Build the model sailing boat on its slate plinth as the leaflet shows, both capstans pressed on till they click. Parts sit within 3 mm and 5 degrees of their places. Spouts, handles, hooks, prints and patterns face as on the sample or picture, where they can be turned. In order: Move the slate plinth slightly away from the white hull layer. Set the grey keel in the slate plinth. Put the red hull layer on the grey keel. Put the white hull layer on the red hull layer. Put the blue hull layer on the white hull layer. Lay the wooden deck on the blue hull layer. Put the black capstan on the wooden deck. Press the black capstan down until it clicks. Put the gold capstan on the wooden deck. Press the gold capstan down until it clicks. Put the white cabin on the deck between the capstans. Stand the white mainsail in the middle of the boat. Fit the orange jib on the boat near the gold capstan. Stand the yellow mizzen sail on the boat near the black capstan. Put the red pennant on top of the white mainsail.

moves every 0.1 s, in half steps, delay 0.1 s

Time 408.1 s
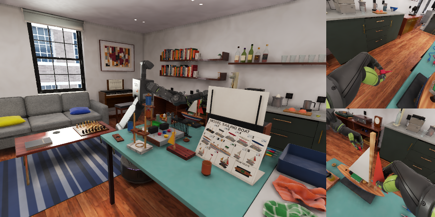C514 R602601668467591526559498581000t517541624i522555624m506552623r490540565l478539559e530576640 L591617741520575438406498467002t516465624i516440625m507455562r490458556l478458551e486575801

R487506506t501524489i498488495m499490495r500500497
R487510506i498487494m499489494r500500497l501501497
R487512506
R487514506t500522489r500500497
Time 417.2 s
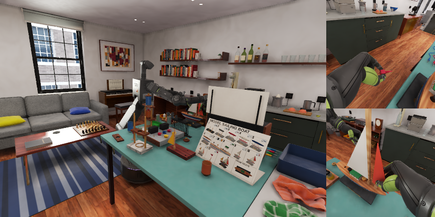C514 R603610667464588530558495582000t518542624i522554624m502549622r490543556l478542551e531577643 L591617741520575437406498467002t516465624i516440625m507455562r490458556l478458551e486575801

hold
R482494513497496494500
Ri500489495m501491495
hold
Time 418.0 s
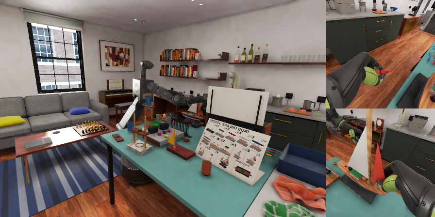C514 R603610667464589529556495583000t518541624i521554624m506551622r490543556l478542551e531577643 L591617741520575438406498467002t516465624i516440625m507455562r490458556l478458551e486575801

Rt495523489i500489495m498495498
hold
R484494513499496494500m498494497
Ri498488495m499492496
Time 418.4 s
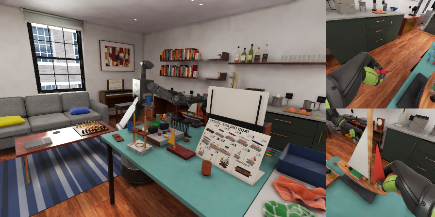C514 R603610667464589528555496583000t517542624i523554624m507552623r490543556l478542551e531577643 L591617741520575438406498467002t516465624i516440625m507455562r490458556l478458551e486575801

Ri497487494
Rt496517493i498490496m499493497
Rt499506498i500497499m499498499
Rt500499500i501501500m500501500
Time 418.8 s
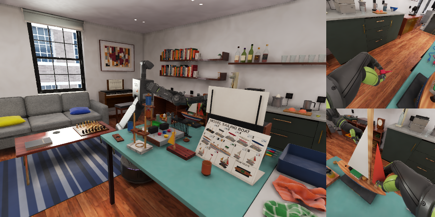C514 R603610667464589528555496583000t517542624i522554624m507552623r490543556l478542551e532576643 L591617741520575438406498467002t516465624i516440625m507455562r490458556l478458551e486575801

Rt500497500i501503500m500503500
Rt499495500i501505500m500505500
Rt498489500i501511501m500511501r500498504l500498504
Ri500509501m500509502l500499503
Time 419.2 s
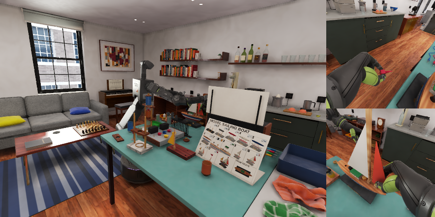C514 R603611667464589528555496583005t517537624i524558624m506556623r490543556l478542551e532576643 L592617741520575437406498467002t516465624i516440625m507455562r490458556l478458551e486575801

Rt498494500i500504501r500498507l501498506
Rt499498500m500502501r500500504
Rr500500502l500500503
Rr500500502l500500502
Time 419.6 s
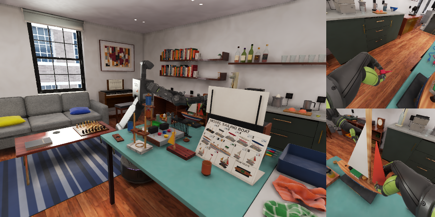C514 R603611667464589528555496583020t515529624i524564625m507563625r490541563l479539557e532577643 L591617741520575438406498467002t516465624i516440625m507455562r490458556l478458551e486575801

Rm500501500l500500502
Rr500500502
Rr500500502
hold
Rr500499501l500500501
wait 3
R482488515
R482488517
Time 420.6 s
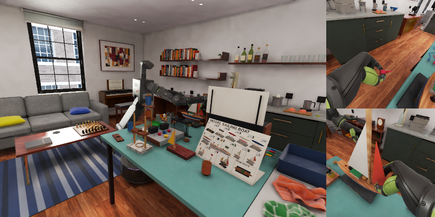C514 R603610667464589528555496583020t515529624i524564625m507564625r490540566l478539560e532576643 L591617741520575438406498467002t516465624i516440625m507455562r490458556l478458551e486575801

R482488515
hold
hold
hold
Rt500495500i500505500m500505500 L479496505500502500500
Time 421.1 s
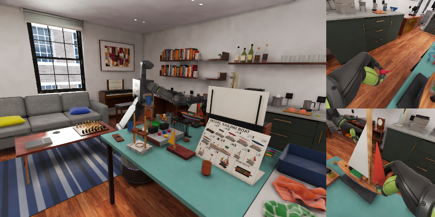C514 R603610667464589528555496583020t515529624i524564625m507564625r490540566l478539560e531577643 L591617741520575438406498467002t516465624i516440625m507455562r490458556l478458551e486575801

R484486513 L466494513
R487480510495496491500 L445490525498506500500
R492472503492496487500 L424488532498508500500e478504544
R499460496488496486500 L411486540498510498500e470500557
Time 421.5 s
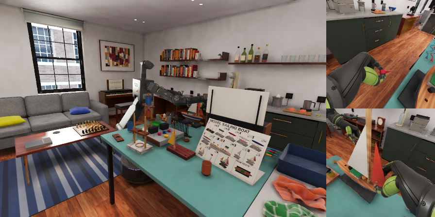C514 R604609666465590526555497584030t515525624i524569625m507569625r490540566l478539560e532576643 L584616744519575436405498470002t516465624i516440625m507455562r490458556l478458551e483576808

R504450489485496482500 L406484545496512499500e465500558
R506432487482498478500 L404484545496512501500e460500555
R507420483480502479500 L402484546496512503500e457496551
R505418481490512485500 L402484544496512503500e457492547
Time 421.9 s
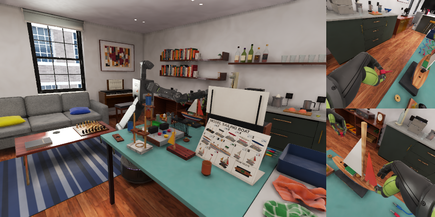C514 R609599661474595516554501584030t515525624i524569625m507569625r490540566l478539560e534569644 L565612754515573434403499477002t516465624i516440625m507455562r490458556l478458551e471576827

R501420482500522490500 L402484546496512501500e452490546
R496430486507530495500 L402484546496512501500e450490542
R494438489512536500500 L404484545496512501500e449484538
R494442487514538502500 L404484545496514501500
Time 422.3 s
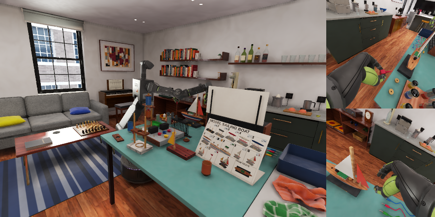C514 R614583655481596520568498573030t515525624i524569625m507569625r490540566l478539560e535560643 L545607764509572431401499485002t516465624i516440625m507455562r490458556l478458551e455574842

R496444486514536500500 L404482547496514501500
R496446486514536500500 L404482547496512501500
R494446487514538502500 L406482545496512501500
R494446487514538502500e501464504 L411486542496512501500
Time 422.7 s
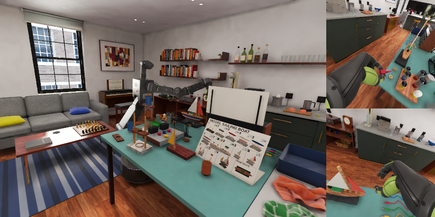C514 R617570651486593535586493551030t515525624i524569625m507569625r490540566l478539560e534556640 L525603773503570429400499494002t516465624i516440625m507455562r490458556l478458551e435570852

R496448484514536502500 L423488538496510501500
R497448482514538502500 L444492529498508500500
R498448484514538502500 L465494520
R498450484514536502500 L483500511498502500500
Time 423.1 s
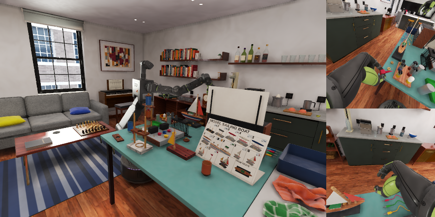C514 R620557647496588547597491525030t515525624i524569625m507569625r490540566l478539560e532552637 L511600780499569428400499500002t516465624i516440625m507455562r490458556l478458551e418567855

R500448484516538501500 L493502505
R500448486515538504500
R498448486515536504500
R498448486514536502500
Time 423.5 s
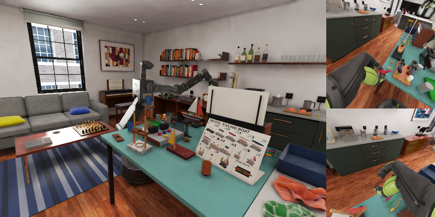C514 R623545642508583556600493496030t515525624i524569625m507569625r490540566l478539560e531549636 L510600781498569428400498501002t516465624i516440625m507455562r490458556l478458551e416567856

R498448486514536502500
R498446486514538502500
R498448488512536502500
R498452488512534502500
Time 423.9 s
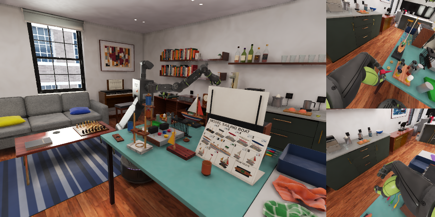C514 R626532638522577560595497469030t515525624i524569625m507569625r490540566l478539560e531543637 L510600781498569428400498501002t516465624i516440625m507455562r490458556l478458551e416567856

R496456490512530502500
R493470495508522501500
R490484502504514499500
R486498504502508500500
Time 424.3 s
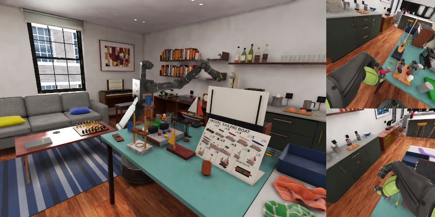C514 R628523635533573560587501451030t515525624i524569625m507569625r490540566l478539560e532536640 L510600781498569427400498501002t516465624i516440625m507455562r490458556l478458551e416567856

R486502504
hold
hold
hold
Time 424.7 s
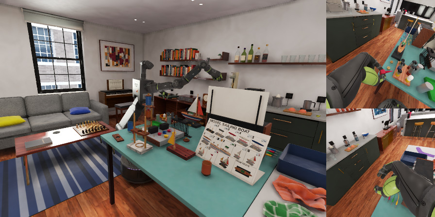C514 R629523635534573559586502449030t515525624i524569625m507569625r490540566l478539560e532535640 L510600781498569428400498501002t516465624i516440625m507455562r490458556l478458551e416567856

hold
R485506506 L495502505
R485508506 L493504507
R486508504
R486506504502500500500
L496502503
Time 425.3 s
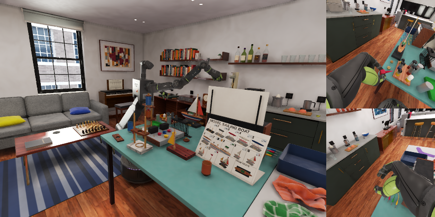C514 R629523635534573559586502449030t515525624i524569625m507569625r490540566l478539560e532536640 L510601781498569427400498501002t516465624i516440625m507455562r490458556l478458551e415567856

hold
R485506506
B502507500
B506521500
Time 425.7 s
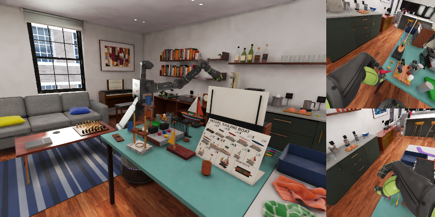C514 R629523635534573560586502449030t515525624i524569625m507569625r490540566l478539560e532536640 L510601781498569428400498501002t516465624i516440625m507455562r490458556l478458551e415567856

B511536499
B514547500
R483492531 B515553501
R487482545493498493500 L500512528 B514553501
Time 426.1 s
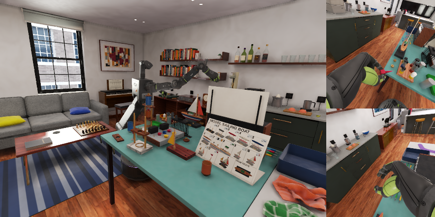C514 R625526646532572562586506448030t515525624i524569625m507569625r490540566l478539560e529536654 L506599794499570428400499501002t516465624i516440625m507455562r490458556l478458551e412567869

R485470549 L503512530 B513546500
R483474523494498489500 L502508514 B511536500
B507521499
R487504480 L498500486 B503507498
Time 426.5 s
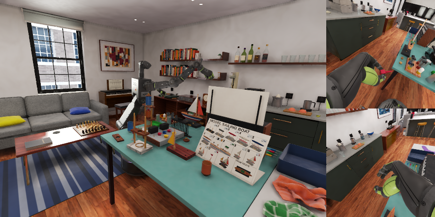C514 R620521674534573559587500450030t515524624i524569625m507569625r490540566l478539560e526536677 L501601819499568427400499500002t516465624i516440625m507455562r490458556l478458551e406568890

R489514481502502502500 B502500495
R489516494503502504500 B504503491
R486508516 B508509485
B511514479
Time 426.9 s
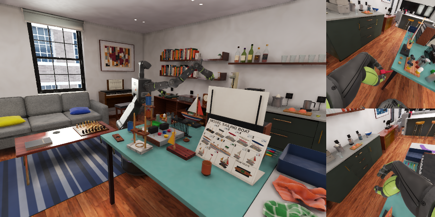C514 R620524665535572560585503447030t515525624i524569625m507569625r490540566l478539560e524536678 L503600815497570428400499503002t516465624i516440625m507455562r490458556l478458551e409568893

R479482534 L496506525 B515518473
R477474522495498491500 L498504512 B518521468
R479476511 L499504504500502502500 B520523463
B523525457
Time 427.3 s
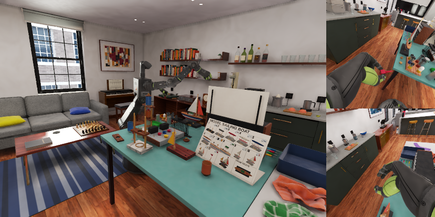C514 R613524663539573556580503441030t515524624i524569625m507569625r490540566l478539560e520536680 L510601822491569428401499511002t516465624i516440625m507455562r490458556l478458551e420568903

B526528452
B528532448
B530534445
B533539437
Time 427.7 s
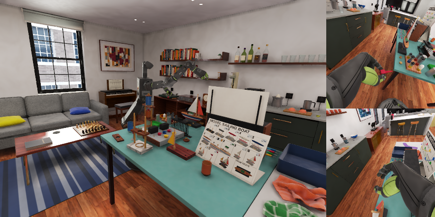C514 R603523654547573550571502430030t515524624i524569625m507569625r490540566l478539560e512536683 L523601825480569430403498525002t516465624i516440625m507455562r490458556l478458551e445568917

L487498492 B535542431
L477492485 B538543429
L486496490 B539541429
R495506509 L501502496500500498500 B542542426
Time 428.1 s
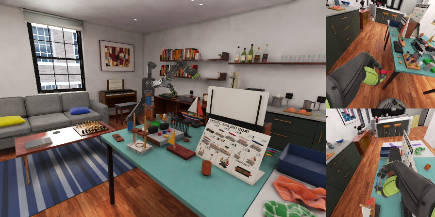C514 R580521642557573538555501417030t515524624i524569625m507569625r490540566l478539560e498536688 L539600826466569436411498545002t516465624i516440625m507455562r490458556l478458551e482567933

R508518513502500500500 B545544423
R504518512502502502500 L507506505 B546546421
R494512511502502502500 B546547420
R467510495 B548549417
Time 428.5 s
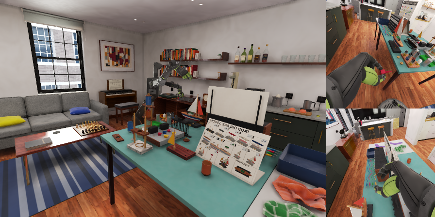C514 R562523636563574524534501406030t515524624i524569625m507569625r490540566l478539560e488536698 L563602824452568445424498564002t516465624i516440625m507455562r490458556l478458551e529567939

B547549415
B547549415
B548550415
R512510502 B549551414
